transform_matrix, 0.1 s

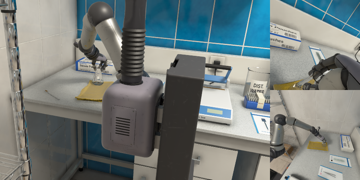R 376 -534 100, 26 -32 -91, -57 -81 13, 17, tips 13 25 104, 18 53 105, 4 57 106, -10 51 103. Camera -132 692 481, 22 -91 -35, -96 -26 6
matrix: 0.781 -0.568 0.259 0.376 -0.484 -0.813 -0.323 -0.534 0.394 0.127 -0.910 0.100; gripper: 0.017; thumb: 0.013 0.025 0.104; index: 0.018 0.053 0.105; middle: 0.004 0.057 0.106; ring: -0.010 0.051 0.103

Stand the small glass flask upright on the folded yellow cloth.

matrix: 0.782 -0.567 0.259 0.376 -0.483 -0.814 -0.322 -0.534 0.394 0.127 -0.910 0.096; gripper: 0.002; thumb: 0.013 0.035 0.101; index: 0.018 0.050 0.104; middle: 0.004 0.050 0.103
